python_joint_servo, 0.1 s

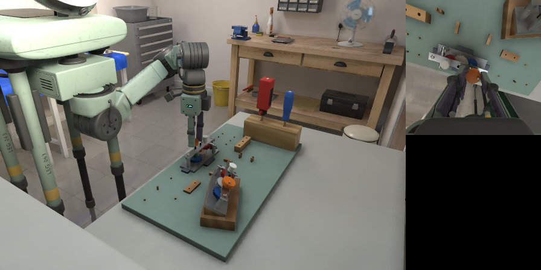R joints -92 107 58 128 -124 -102 -63, 510 114 964, -1 -1 -100, 31 -95 0, 30. Torso joints 575. Base. Camera 941 -519 1384, -47 75 -47, 84 54 1
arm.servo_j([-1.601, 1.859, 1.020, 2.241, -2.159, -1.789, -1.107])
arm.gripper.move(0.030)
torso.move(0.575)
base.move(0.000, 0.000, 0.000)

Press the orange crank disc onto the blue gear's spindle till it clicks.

arm.servo_j([-1.616, 1.847, 1.037, 2.245, -2.133, -1.786, -0.847])
arm.gripper.move(0.019)
